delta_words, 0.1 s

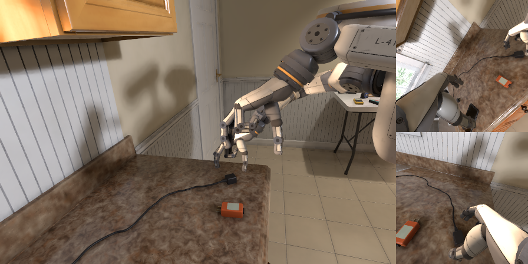R 82 411 677, -17 88 -44, -94 -1 35, 78, tips 15 0 124, 24 93 125, 6 93 125, -10 40 66, -22 39 59. L 97 208 420, -13 96 -23, 90 1 -44, 86, tips 15 4 125, 24 -97 125, 6 -98 125, -10 -40 66, -21 -39 60. Camera 478, -3 37 93, 100 8 0

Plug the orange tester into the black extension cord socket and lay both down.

R left 1 tipaway 2 ccw 9 close 1t500500500i500501500m500500500r500500499l500500500 L down 15 away 7 tipnear 1 cw 6 tipleft 1 close 1t500500500i500500500m500500500r499500500l500500500
